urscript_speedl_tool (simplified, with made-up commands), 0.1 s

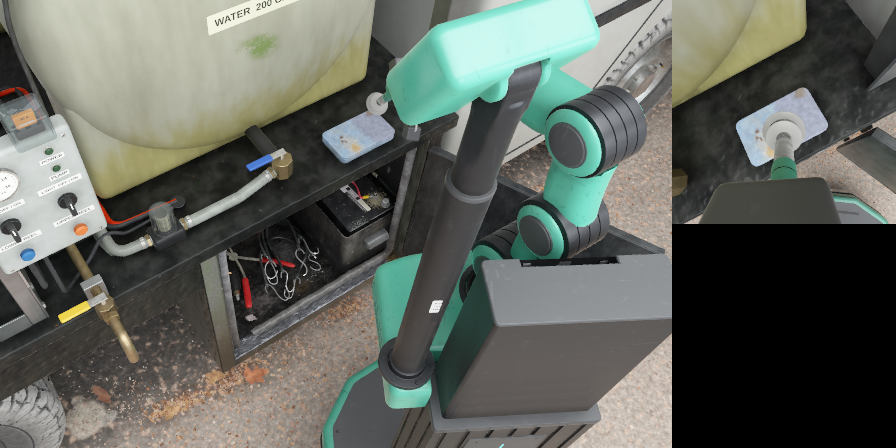R 134 922 934, -20 83 53, 97 9 22, 40. Camera 1620, 5 82 57, 100 -6 0

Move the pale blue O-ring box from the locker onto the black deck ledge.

halt
